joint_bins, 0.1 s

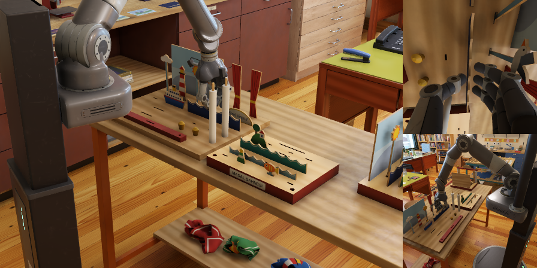R joints -33 49 -13 101 13 30 -17, 601 223 97, 11 3 -99, 95 28 12, 14, tips 0 -20 176, 30 18 178, 0 18 178, -30 17 178. Torso joints 873. Base. Camera -412 -1423 917, 45 77 -44, 86 -50 0

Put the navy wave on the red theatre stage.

129 132 130 127 130 124 128 23 128 128 128 128 128 128 128 128 128 128 128 128 128 128 128 128
